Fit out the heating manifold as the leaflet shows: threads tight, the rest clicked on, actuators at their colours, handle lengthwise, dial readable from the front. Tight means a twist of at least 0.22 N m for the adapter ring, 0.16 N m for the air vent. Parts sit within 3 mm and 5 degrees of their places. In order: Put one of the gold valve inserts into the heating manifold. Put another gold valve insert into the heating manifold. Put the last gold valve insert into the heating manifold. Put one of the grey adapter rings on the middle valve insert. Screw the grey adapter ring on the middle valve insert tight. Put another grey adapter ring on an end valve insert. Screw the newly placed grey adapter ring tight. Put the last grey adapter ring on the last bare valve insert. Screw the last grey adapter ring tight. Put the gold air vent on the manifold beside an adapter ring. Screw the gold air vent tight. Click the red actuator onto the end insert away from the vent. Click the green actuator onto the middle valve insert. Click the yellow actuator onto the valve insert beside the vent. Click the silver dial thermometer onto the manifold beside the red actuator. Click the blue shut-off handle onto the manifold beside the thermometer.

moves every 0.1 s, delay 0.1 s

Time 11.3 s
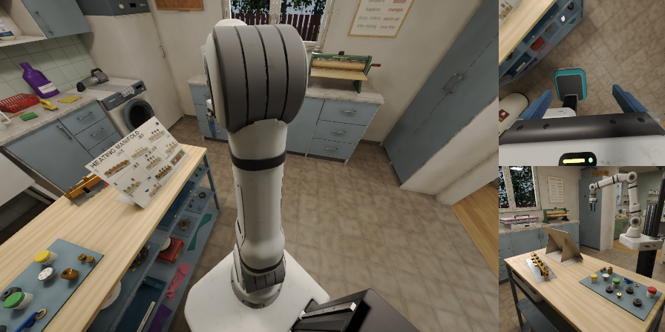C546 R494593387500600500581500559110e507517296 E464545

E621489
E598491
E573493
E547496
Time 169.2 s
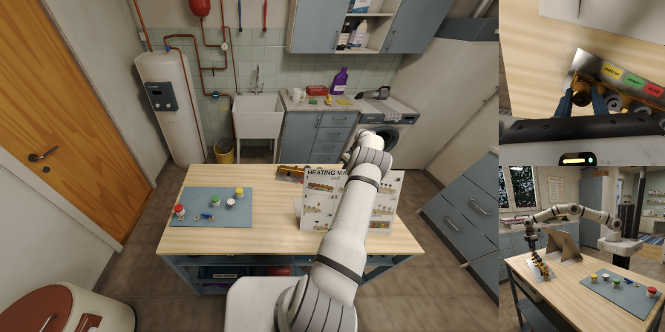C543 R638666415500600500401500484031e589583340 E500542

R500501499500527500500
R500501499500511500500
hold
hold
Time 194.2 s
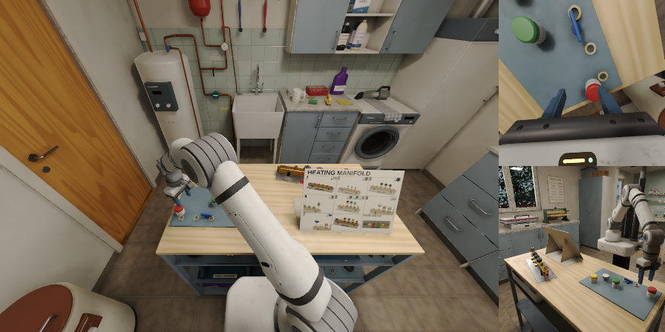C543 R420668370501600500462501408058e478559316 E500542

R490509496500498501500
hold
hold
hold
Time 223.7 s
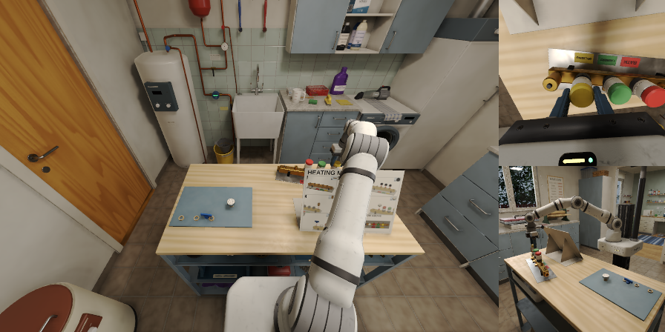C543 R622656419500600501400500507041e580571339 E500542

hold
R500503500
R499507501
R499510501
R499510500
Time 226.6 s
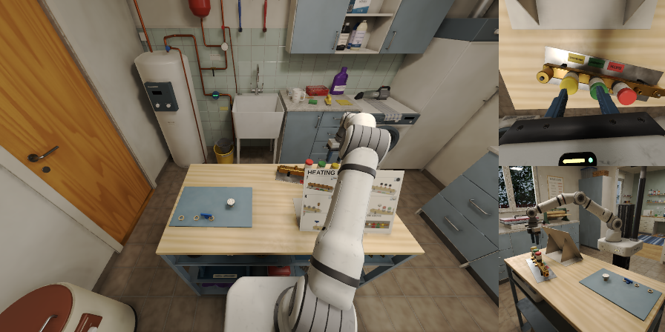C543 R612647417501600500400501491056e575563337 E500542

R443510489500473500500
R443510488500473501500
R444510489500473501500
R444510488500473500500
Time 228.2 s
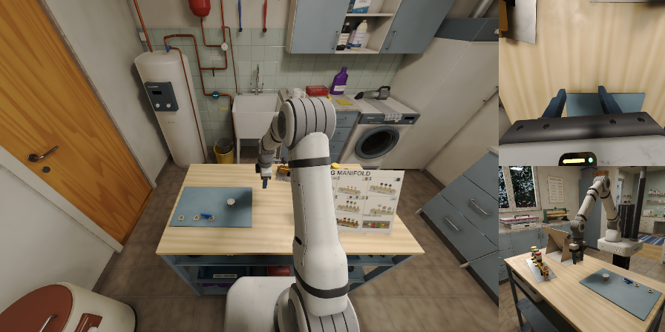C543 R517664394500600500511500401058e529541326 E500542

R447511478500474500500
R448510478500473501500
R448510478500473501500
R450511478500475500500
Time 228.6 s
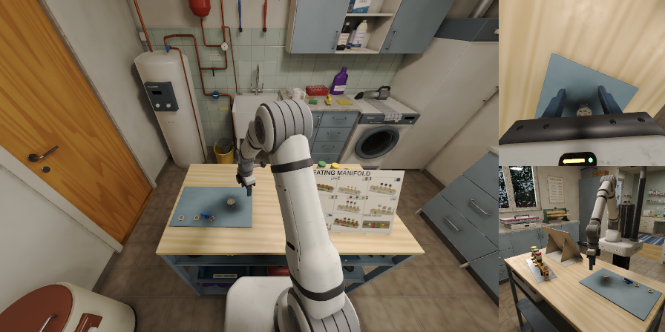C543 R495669384500600501548500412058e517542324 E500542

R456512480500478500500
R469512486499485501500
R484511493499492501500
R494507498
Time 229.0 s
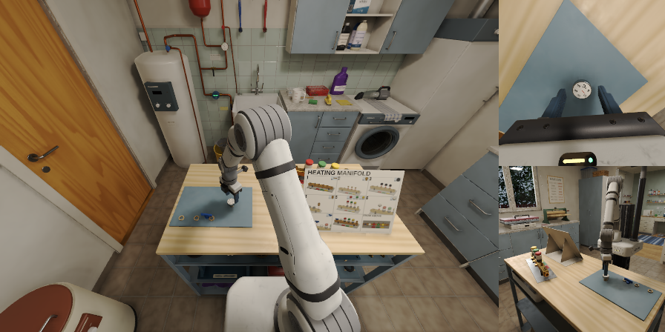C543 R479674378500600500570500429058e507544322 E500542

R498503499500499500500
hold
hold
R501503499
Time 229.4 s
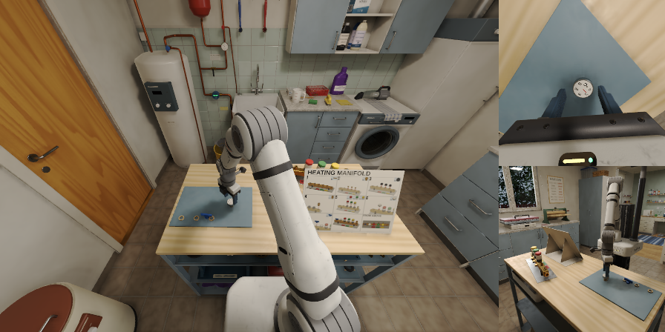C543 R478675377500600500572500430058e505545323 E500542

R501506498
R501512498
R500515499
R500514500
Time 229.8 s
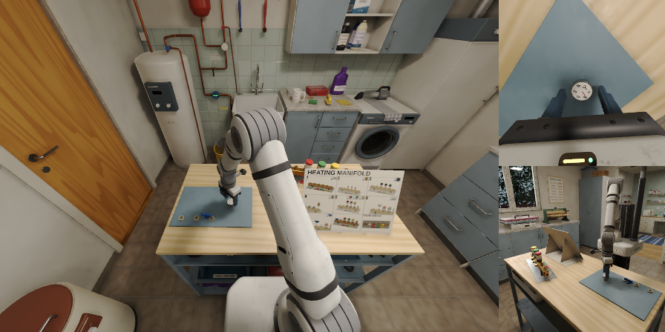C543 R478679377500600500572500430058e505546324 E500542

R500509500
R500504500
hold
hold
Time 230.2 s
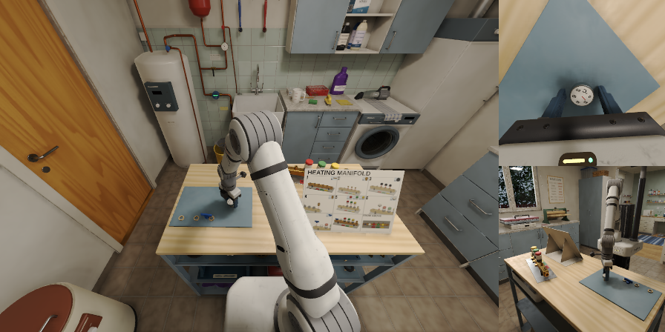C543 R478682377500600500572500430058e504549326 E500542

R500500500500500500460
R500500499500500500460
R500500499500500500460
R500499500500500500460
R500499500500500500490
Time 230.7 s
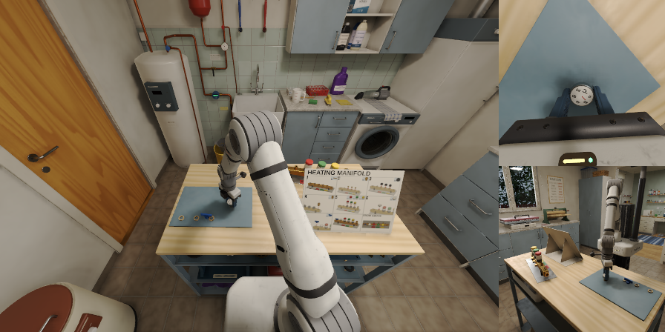C543 R478682376500600500572500430041e504549326 E500542

R500499500500500500490
R500500500500500500490
R500500500500500500490
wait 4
R500493500
R501484500
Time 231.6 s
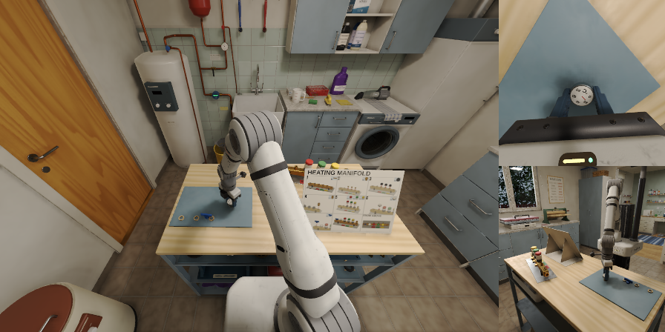C543 R478682376500600500572500430040e504549326 E500542

R504472502500502500500
R510465505500506500500
R525471514500515500500
R540482523500523500500
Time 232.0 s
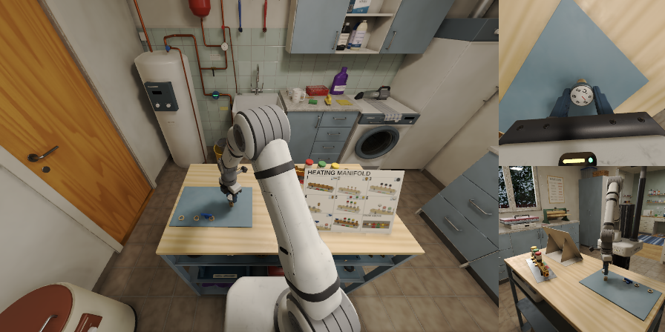C543 R480672378500600500569500428040e507543322 E500542

R547491528500528500500
R548493529500529500500
R548494528500529500500
R548494529500528500500
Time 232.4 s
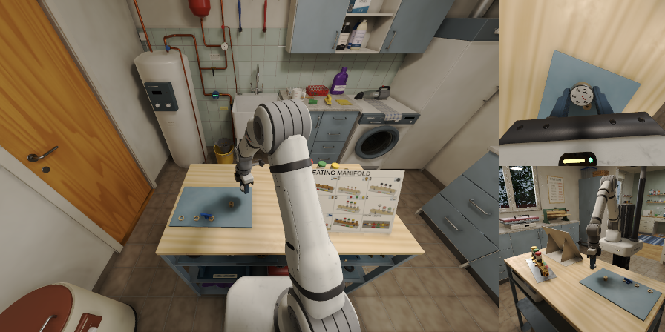C543 R498666388500600500537500407040e518542324 E500542

R548494529500528499500
R548494528501529499500
R549494528501529499500
R549494528500529500500
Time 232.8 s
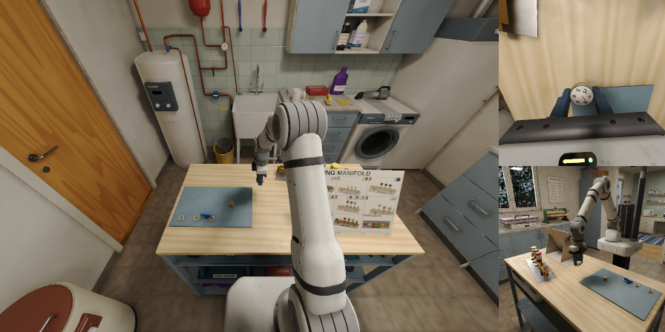C543 R518664400500600500496500400040e528544329 E500542

R548495528500529500500
R547495528500528500500
R548494528500528499500
R548494529501529499500
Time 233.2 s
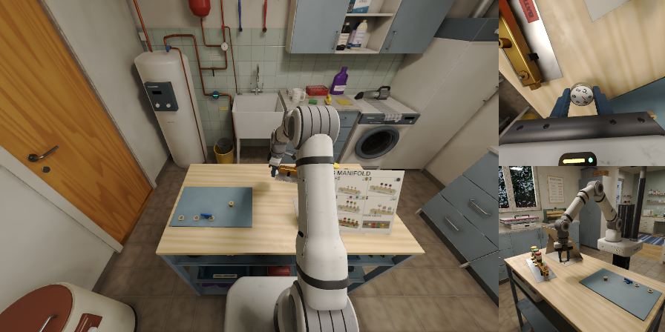C543 R539662412499600500455499411040e538549335 E500542

R548495529501529500500
R548495528500528500500
R545497526500526500500
R540500523500524499500
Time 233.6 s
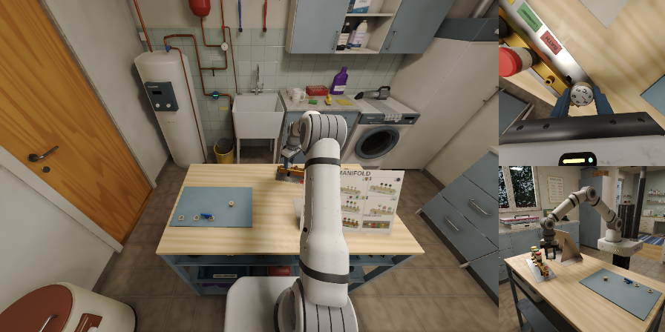C543 R559659424499600500422499437040e549558341 E500542

R529503517501517499500
R517505510501510500500
R507503504500505500500
hold
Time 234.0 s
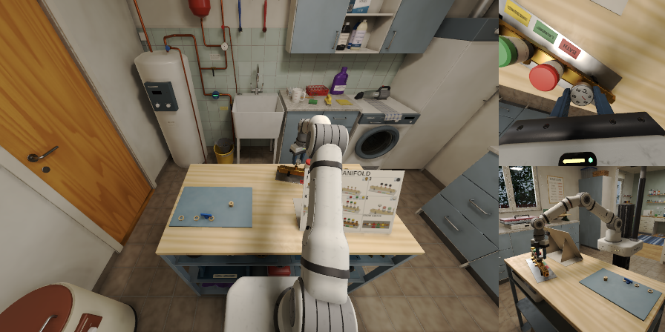C543 R572661431500600500409500460040e555567346 E500542

hold
hold
R500500500
hold
R499502500
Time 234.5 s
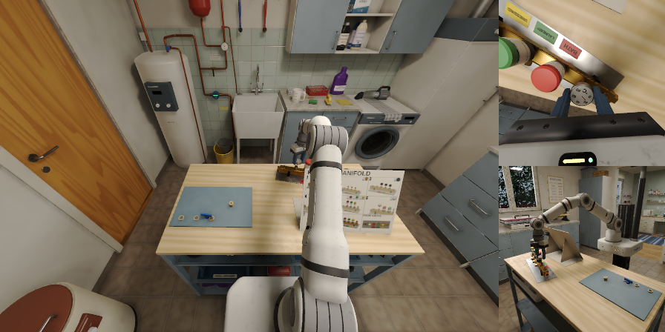C543 R573661431500600500408500461040e555568346 E500542

R499506501
R499510502
R499512502
R499512500501500500500
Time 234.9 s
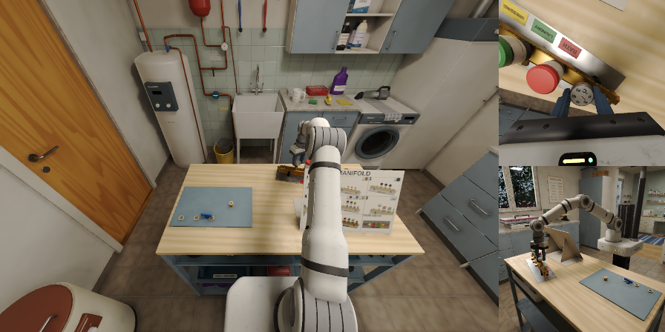C543 R572664432500600500408500461040e555569347 E500542

R500512500
R500513500
R500514500
R500512500
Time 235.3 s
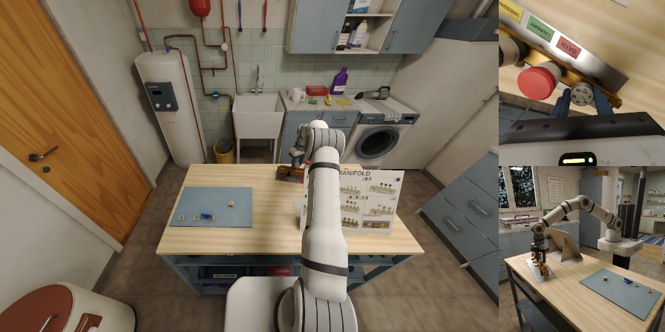C543 R572668432500600501408500461040e555571348 E500542

hold
R500505500
R500501500
R500499500
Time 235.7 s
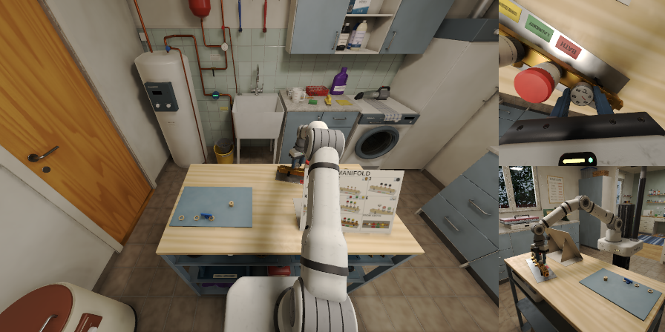C543 R572669432500600501408500461040e555571349 E500542

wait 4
R500498500
hold
hold
R500498500500500500512
hold
hold
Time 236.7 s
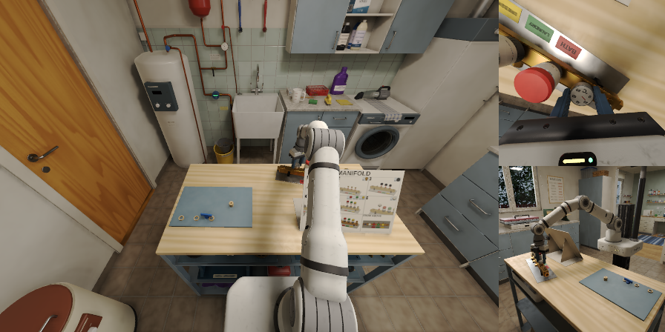C543 R572669432500600500408500461040e555571348 E500542

hold
hold
hold
R500496499
R500490499
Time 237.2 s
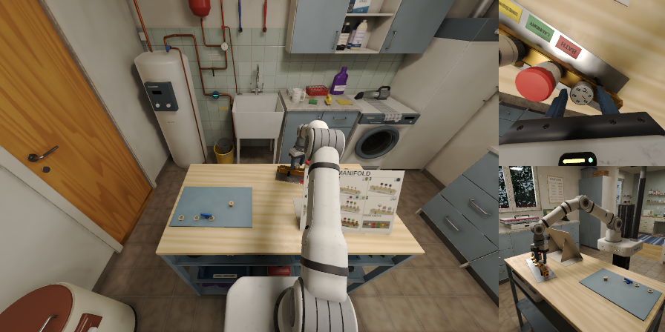C543 R572668432500600500408500461052e555571348 E500542

R496480498500499500500
R490470494500498500500
R478472486500495500500
R465486478500492500500
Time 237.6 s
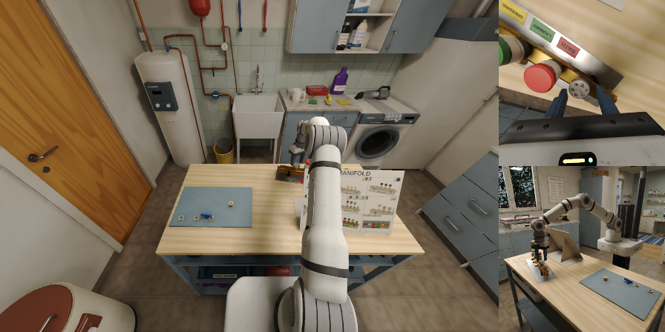C543 R570661431500600500409500460052e554566345 E500542

R455500473499490500500
R452506472499489500500
R453507472500488500472
R453506472500489500500
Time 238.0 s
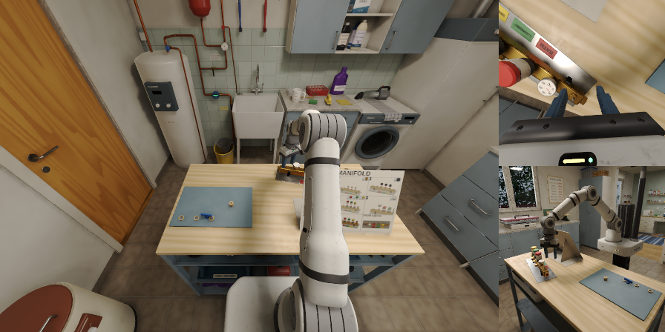C543 R553658421500600500415500448052e545555339 E500542

R453506472500489500500
R452507472500489500500
R453507472499489501500
R453507472499489501500
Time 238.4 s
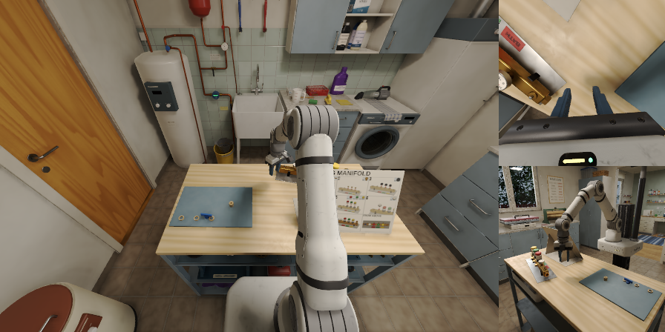C543 R533661409501600501425501434034e535548333 E500542

R453507472500489500500
R453506472500489500500
R453506472500489500500
R453507472500489501500
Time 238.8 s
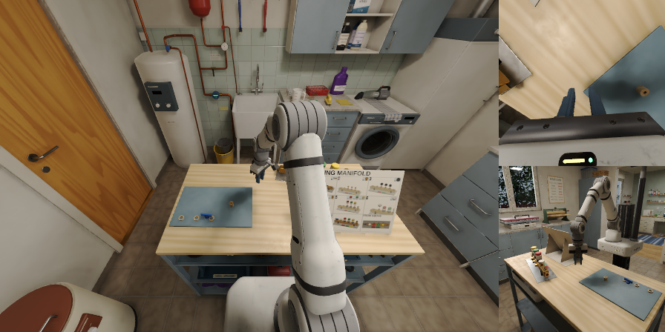C543 R513664398501600500436501423024e525544328 E500542

R453507472500489501500
R453507472499489500500
R453507472499489500500
R453507472500489500500
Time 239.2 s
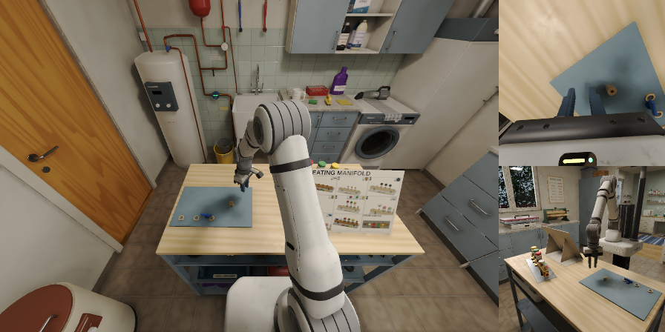C543 R493667386501600500450501414024e515542324 E500542

R453507472500489501500
R453506472500489501500
R453507472500489500500
R453507472500489500500
